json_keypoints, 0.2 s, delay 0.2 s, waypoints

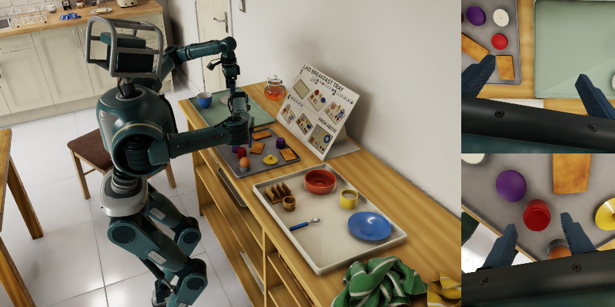R 421 112 68, 0 1 -100, 95 -30 0, 60. L 420 332 215, 0 0 -100, -1 100 0, 110. Base. Camera 194 -1328 976, 10 83 -55, 98 -16 -6
{"right": {"points": [420.6, 111.5, 188.3, 382.8, 124.3, 68.3, 459.0, 100.4, 68.3]}, "left": {"points": [419.6, 332.7, 335.1, 418.9, 397.2, 214.8, 420.3, 267.2, 215.4]}, "base": [0.0, 0.0, 0.000]}

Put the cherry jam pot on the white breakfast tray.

{"right": {"points": [420.2, 111.9, 166.9, 382.3, 124.7, 46.9, 458.5, 100.8, 46.9]}, "left": {"points": [420.2, 334.0, 335.1, 418.9, 397.2, 214.1, 420.4, 267.2, 216.0]}, "base": [-0.1, -0.2, -0.001]}
